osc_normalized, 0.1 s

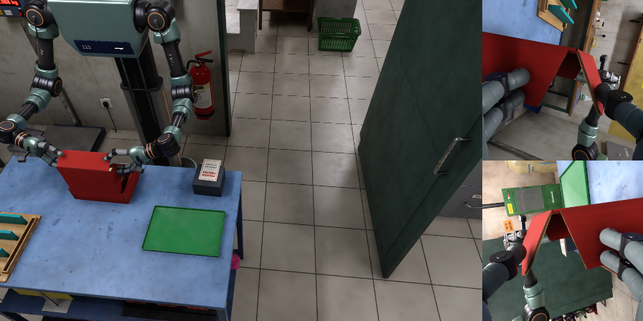R 516 -113 221, 25 92 -31, -10 -30 -95, 70, tips 0 -44 146, 12 42 147, -12 44 147. L 519 96 220, 20 -93 -32, 14 -29 95, 64, tips 0 40 145, 12 -38 146, -12 -45 147. Base. Camera 1318 689 1248, -64 -8 -77, -10 99 -2

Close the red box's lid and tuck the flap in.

[-0.039, 0.000, -0.021, -0.004, -0.066, 0.024, -0.09, 0.000, 0.000, 0.000, 0.000, 0.000, 0.000, 0.000, 0.000, 0.000, -0.041, 0.001, -0.023, 0.001, -0.074, -0.025, 0.08, 0.000, 0.000, 0.000, 0.000, 0.010, 0.000, 0.000, 0.008, 0.000, 0.000, 0.000, 0.000]
